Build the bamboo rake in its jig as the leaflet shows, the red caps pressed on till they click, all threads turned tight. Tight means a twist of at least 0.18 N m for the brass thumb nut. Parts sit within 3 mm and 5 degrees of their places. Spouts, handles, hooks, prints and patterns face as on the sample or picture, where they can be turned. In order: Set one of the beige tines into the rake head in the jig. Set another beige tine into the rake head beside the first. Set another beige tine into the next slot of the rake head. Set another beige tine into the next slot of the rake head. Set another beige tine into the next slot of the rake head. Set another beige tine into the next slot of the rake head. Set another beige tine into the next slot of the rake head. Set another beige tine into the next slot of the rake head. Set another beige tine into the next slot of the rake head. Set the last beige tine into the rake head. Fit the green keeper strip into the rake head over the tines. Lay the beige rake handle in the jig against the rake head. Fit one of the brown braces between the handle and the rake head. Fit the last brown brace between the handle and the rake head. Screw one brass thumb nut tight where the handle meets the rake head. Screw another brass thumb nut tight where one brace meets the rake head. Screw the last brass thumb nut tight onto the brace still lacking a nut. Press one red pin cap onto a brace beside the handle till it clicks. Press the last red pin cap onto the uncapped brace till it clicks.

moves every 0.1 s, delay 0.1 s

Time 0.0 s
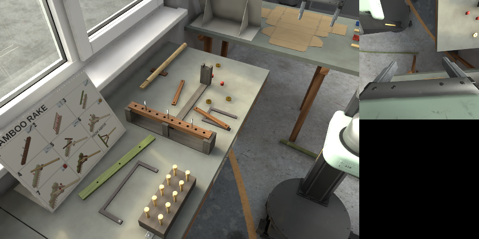C546 R634633512500600500412500548110e684568437

hold
R495500494500501500500
R488501485
R479501475500502500500
R471501466500504500500
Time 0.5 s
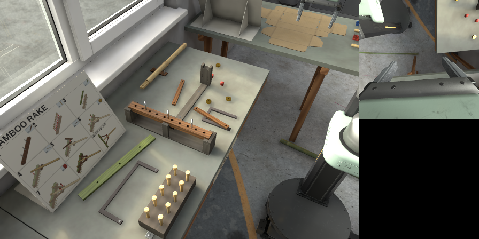C546 R631633509500600500413500549110e682567435

R467502461500504500500
R466502459500504500500
R466502459499504500500
R465502459499504500500
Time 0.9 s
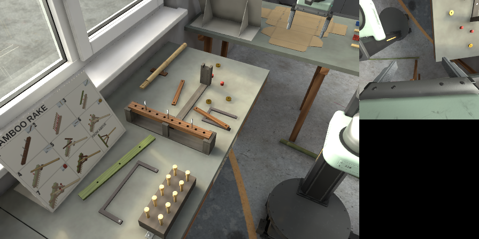C546 R616634491500600501417500555110e676564425

R465502459500504500500
R466501459500505501500
R466501459500505501500
R465502459499504500500
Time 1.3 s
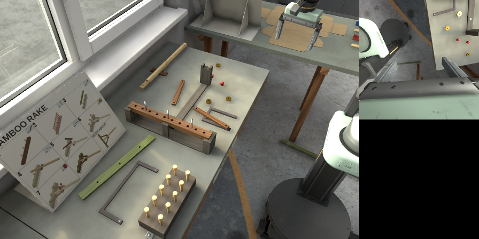C546 R600635472500600501421499561110e675564423

R465502459499504500500
R465502459500504500500
R466502459500504500500
R465502459499504500500
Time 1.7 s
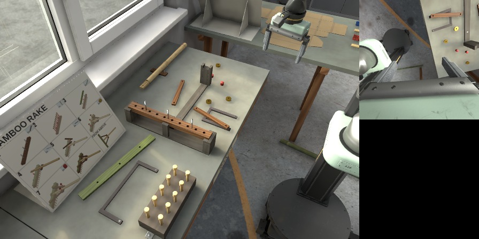C546 R584636454500600501425500566110e668563419

R465502459499504501500
R465502459500504501500
R466501459500504500500
R466501459500504500500
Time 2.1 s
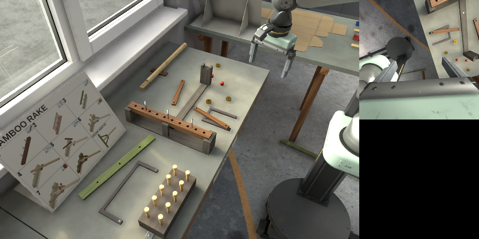C546 R569637436500600500429500571110e656563413

R466502459500504501500
R466502460499504501500
R465502460499504500500
R465502460500504500500
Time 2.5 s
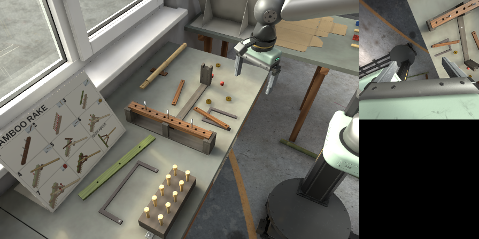C546 R554637418500600500434500575110e644565404

R465502459500504500500
R466502459500504500500
R465503459500504501500
R465502459500505501500
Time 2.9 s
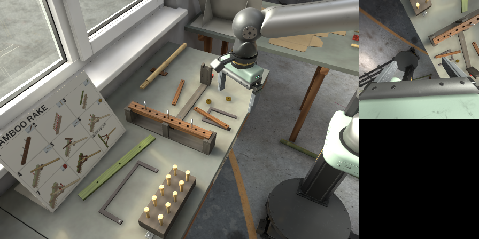C546 R538638400501600500439500579110e629572393

R466502459499505500500
R465502459499504500500
R466502461500504501500
R467502462500504501500
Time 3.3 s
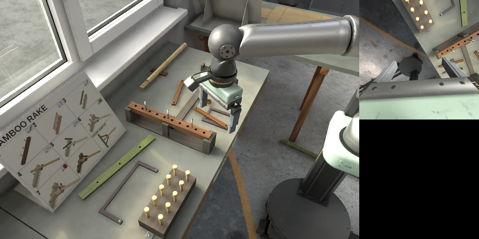C546 R522639382500600500444500583110e615582385

R472502467500503500500
R479502476500502500500
R488501486
R496499495499501501500
